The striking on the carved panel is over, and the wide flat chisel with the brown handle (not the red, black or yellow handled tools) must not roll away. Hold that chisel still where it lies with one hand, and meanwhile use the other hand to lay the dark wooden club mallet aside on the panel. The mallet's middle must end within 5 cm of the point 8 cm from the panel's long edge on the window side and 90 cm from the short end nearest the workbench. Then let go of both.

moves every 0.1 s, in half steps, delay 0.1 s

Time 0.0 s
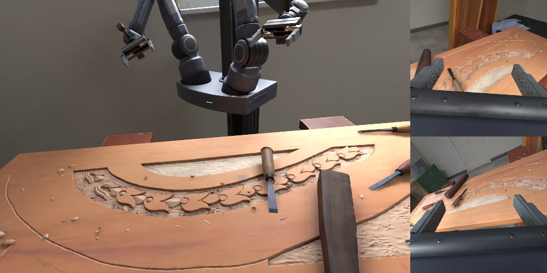C530 R431538484533520407411538477110e441466578 L545528436442527423421505561110e535467528

hold
Le490496486
Le477488464
Le470486449
Le469486444
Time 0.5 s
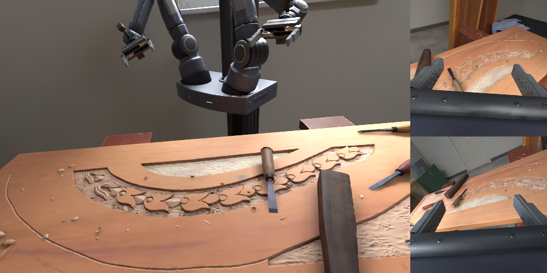C530 R431538484532520407411538477110e441466578 L545528436442527423421505561110e533466525

R502498501 Le471488445
Le475490444
Le475492444
Le477496445
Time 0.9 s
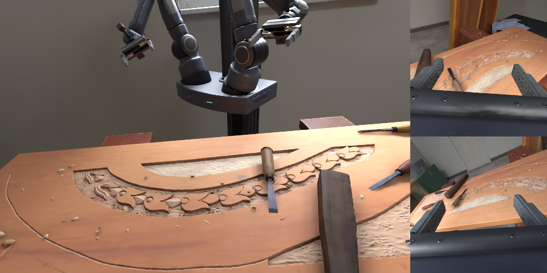C530 R431538484532520407411538477110e441466578 L545528436442527423421505561110e526463513

R503500499500500500466 Le479498446
R509504486 L503504491500500500500e496496458
R518512468501500503500 L507514475503498499500e517494472
R532518448504502506500 L511524459505498498500
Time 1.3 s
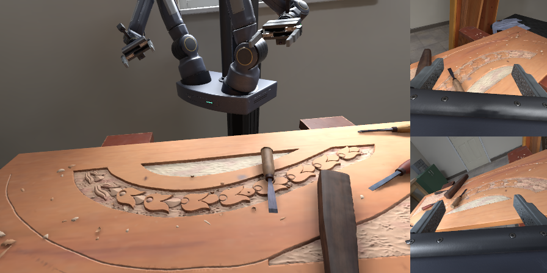C530 R432538482532520407411538477110e441466578 L545528435443528423421505561110e523463503

R541524434506504506500 L513530445506496496500
R550528427506506506500 L514534437508496495500
R556530420507506509500 L516538433508496495500
R563530419509506510500 L517538430510494495500
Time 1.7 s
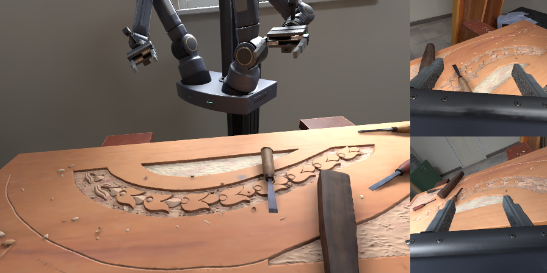C530 R441544467529525408408535481076e436467569 L547535423445533423420504559110e531461498

R569530421509506510500 L518538426511492493500
R571532428509506510500 L518536428512492491500
R576532430511506510500 L518536428513492492500
R577530434511506510500 L519536430513492494500
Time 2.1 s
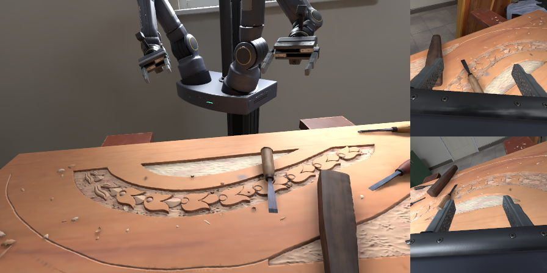C530 R455551451523534409405530487076e434468553 L551543407450542424417504556110e544460491

R580530438511506510500e579496412 L520536428513492492500
R575528446511506510500e613492424 L517532436512494491500
R564520459510506508500e639490444 L515524448508494495500
R557516467508506507500e650496461 L512520455508494496500
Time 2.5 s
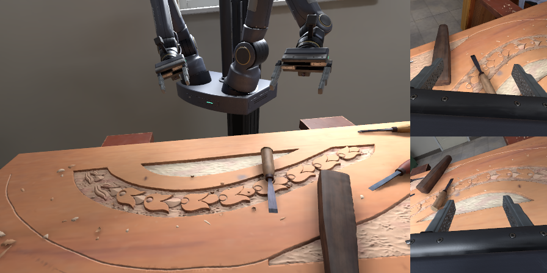C530 R471557438517543411403523493076e450468534 L554551392456551426415503553110e555462483

R565518462507506509500e669512468 L514524450510494495500
R578524454511506510500e679530476 L515530440513494492500
R588526451511506510500e671544485 L516534433513492492500
R589526454512508509500e643552492 L516534433513492494500
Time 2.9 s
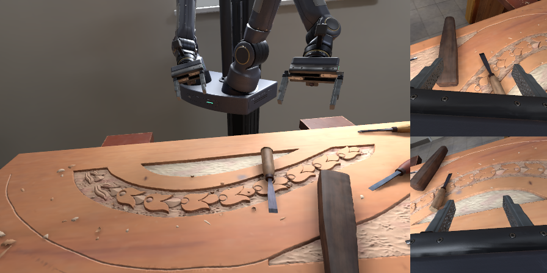C530 R486562428510551414402517499076e484470527 L557557380461559429413502549110e564465475

R590530458514508509500e617556494 L516536433513492494500
R592530457514506509500e591556490 L516536431515492493500
R590532458512506509500e567554484 L514538433515494495500
R590534458512506509500 L514540433513494494500
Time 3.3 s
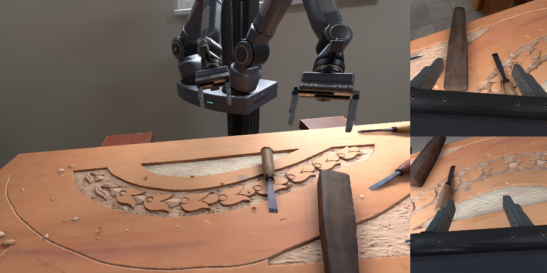C530 R505569418502559419401511505076e509481524 L560565365468568434411501545110e572472463

R590538458512506507500e526548463 L513542435513494494500
R588540457512506507500e506548449 L511544436513492494500
R584542456511506506500e492552435 L508546437510492495500
R580544455509504505500e484560426 L507548441510494497500
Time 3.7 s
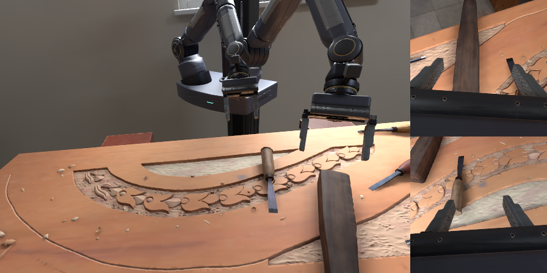C530 R524577408495566425401504511076e515492517 L563575350474575440409500541110e573481449

R569546455507504505500e487570429 L506548447510496497500
R555542460508502503500e496574441 L505542457508496496500
R536534471506502502500e500564460 L502530471e500538466
R525524479 L500520481503498499500e507530479
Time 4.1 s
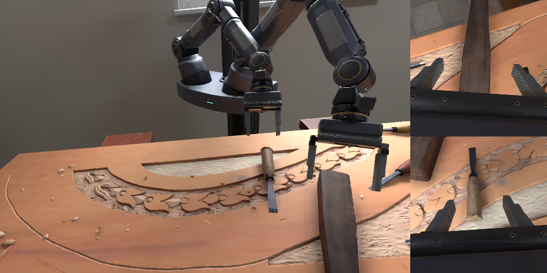C530 R537587399491570430401501514076e513505503 L563585339477579444408500538110e569490436

R513514488 L502512490e505520485
R506504496 L499504497
hold
hold
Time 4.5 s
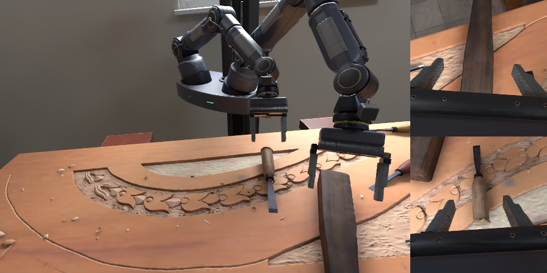C530 R540590396490571430401500514076e513512499 L564588337478580445407500537110e570494433

R499498504500500500500
hold
L501496504
L501494504
L501494504
hold
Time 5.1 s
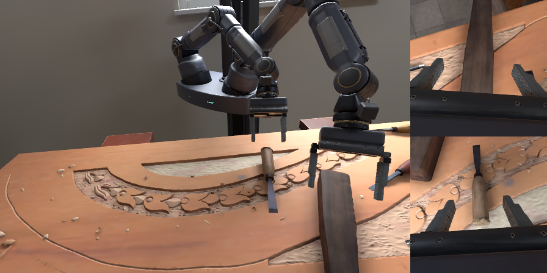C530 R539590396490571430401500514076e513512499 L564587337478580444407500537110e570494433

hold
hold
R499514491 L498506499
R497532480 L496514494
R494554470 L493526489500498500500
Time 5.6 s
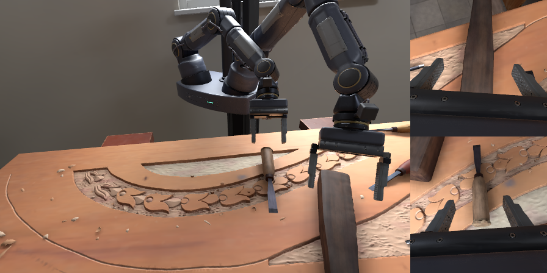C530 R539592395490571430401500514076e513514499 L564589337478580444407500537110e570494433

R495562466 L494532487
R496556471 L493540485498498499500
R495540479 L494544481
R497524486 L493540483
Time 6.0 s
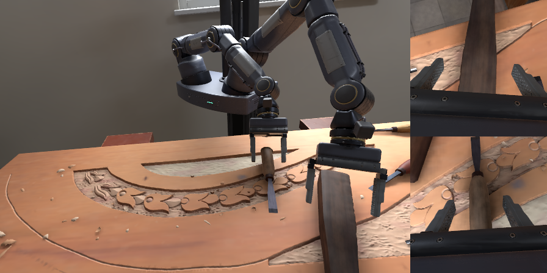C530 R538604387490571430401500514076e511528492 L562597333478580444407500536110e570500429

R498516493500498500460 L494534487
R499508497500500500460 L493528489
R499500502498500499460 L495522492
L498514495
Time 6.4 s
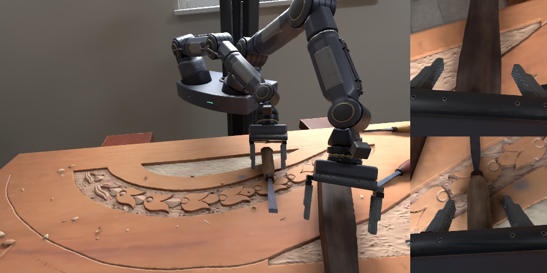C530 R538608385490571430401500514069e510535491 L561604330479580444407500536110e569507424

R501496504500500500460 L498510499
R499498504500500500460
R499498504500500500464 L499500502
hold
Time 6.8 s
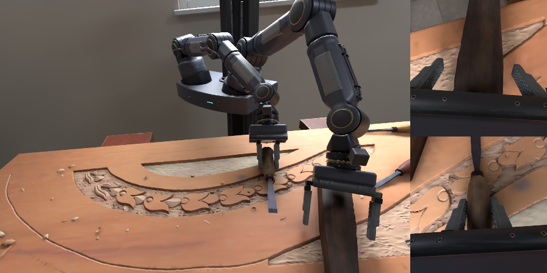C530 R538608386491571430401500514036e510534491 L560606329479580444407500536110e569509423

L501498503500498500460
L501498503500498500460
L499496502500500500460
hold
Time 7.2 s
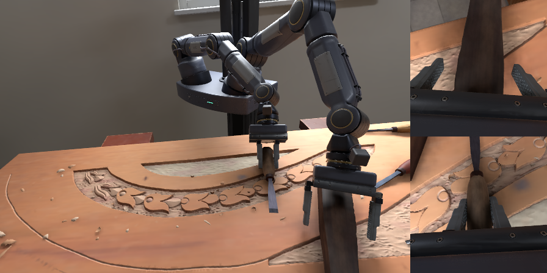C530 R538608386490571430401500514034e510534491 L561607329479580444406500535109e569509423

L499496504500500500460
L501498504500500500460
L501498503500500500460
L501498503500500500490
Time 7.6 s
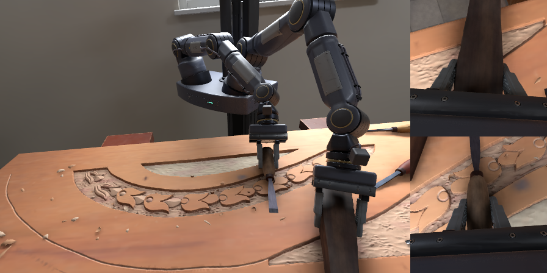C530 R538608386490571430401500514034e510534491 L560606329479580444407500536065e569509423

L501496503500500500490
L501484503498500499490
L501470503
L499452502
L499444502
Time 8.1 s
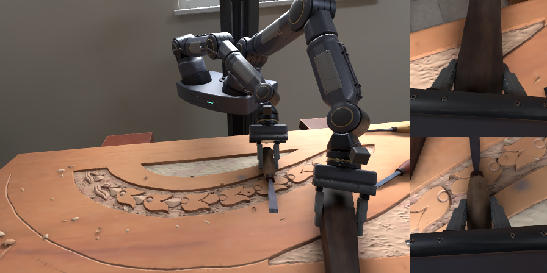C530 R538608385490571430401500514034e510534491 L561605329479580444407500535065e569508423

L499448504
L501458504
hold
L499488502
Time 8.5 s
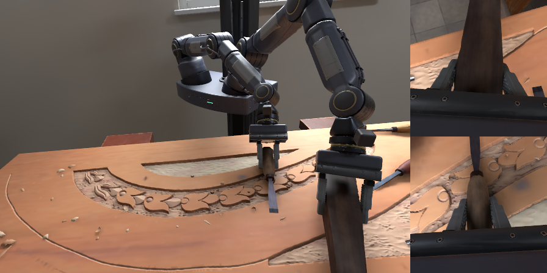C530 R538608386490571430401500514034e510534491 L561596329479580443407501536065e567502426

hold
hold
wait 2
L501492504
R500494506
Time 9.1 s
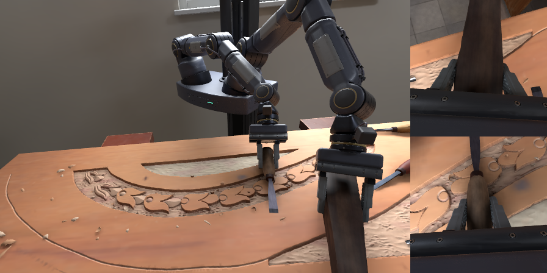C530 R538608386490571430401500514034e510534491 L561595329479580443407501536065e567502426

R499494508
hold
hold
hold
L482490496502504501500
